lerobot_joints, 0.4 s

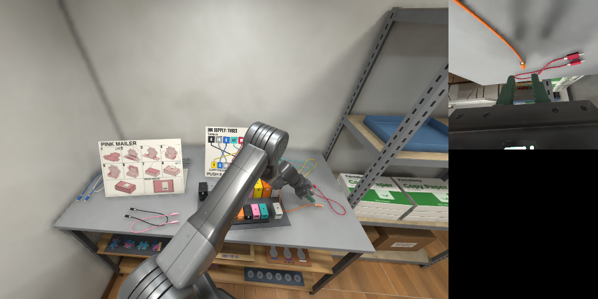R joints 78 72 70 -76 39 -58, 56 -723 65, -52 -48 -71, 68 -74 0, 28. Torso joints 538. Base. Head -38 39. Camera -102 -56 791, 62 -48 -62, -61 -79 0
{"j1.pos": 78.2, "j2.pos": 71.8, "j3.pos": 70.3, "j4.pos": -76.2, "j5.pos": 38.8, "j6.pos": -57.6, "grip.pos": 25, "t1.pos": 538.0, "forward.pos": 0.0, "left.pos": 0.0, "turn_left.pos": 0.0, "pan.pos": -37.6, "tilt.pos": 38.5}

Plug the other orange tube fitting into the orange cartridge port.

{"j1.pos": 78.3, "j2.pos": 72.3, "j3.pos": 69.9, "j4.pos": -76.4, "j5.pos": 38.7, "j6.pos": -57.5, "grip.pos": 25, "t1.pos": 538.0, "forward.pos": -0.1, "left.pos": -0.1, "turn_left.pos": 0.0, "pan.pos": -37.6, "tilt.pos": 38.5}
